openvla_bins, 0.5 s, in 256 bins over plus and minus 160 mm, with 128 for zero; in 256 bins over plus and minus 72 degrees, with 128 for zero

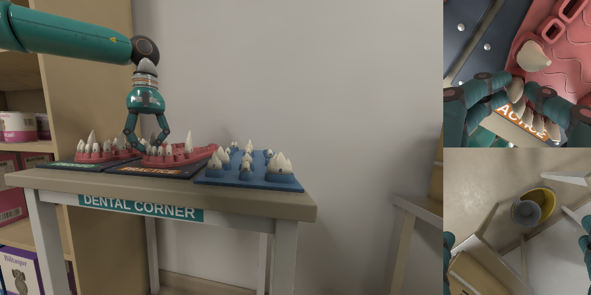R 293 -120 76, 0 99 14, -70 -10 71, 126, tips 0 -75 146, 12 74 147, -12 74 147. L -196 -3 396, -1 99 12, 91 -4 40, 12, tips 0 15 145, 12 -14 146, -12 -15 146. Base. Head 46 8. Camera 88, 0 -99 -14

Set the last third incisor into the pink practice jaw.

128 128 128 128 128 128 255 128 128 128 128 128 128 128 128 128 132 101 126 128 127 128 58 128 133 128 128 122 128 128 123 128 128 128 128 128 128
